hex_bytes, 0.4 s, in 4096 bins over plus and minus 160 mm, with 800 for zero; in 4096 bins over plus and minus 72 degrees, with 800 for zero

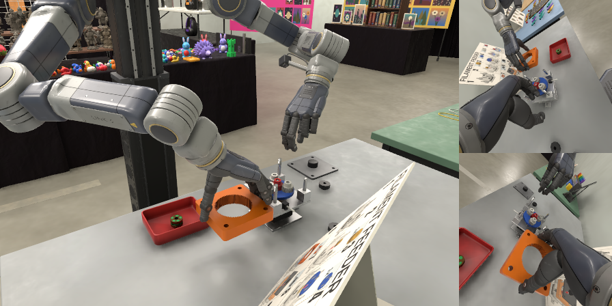R 7 363 519, 0 100 0, 84 0 55, 96, tips 16 -15 122, 21 108 123, 4 105 125, -12 105 121, -27 98 106. L 160 318 721, 0 100 -1, 58 1 82, 36, tips 15 -21 124, 23 -73 125, 6 -73 125, -10 -39 63, -22 -40 57. Base. Camera 472, 0 44 90, 100 0 0

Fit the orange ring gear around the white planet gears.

90AB4959C8008008000B87F382680F8017DD8077FD7F37FC800800800800800800843C6D8AE8028016C79EE8008008008008008008008008008017F280D7FE800813800800800
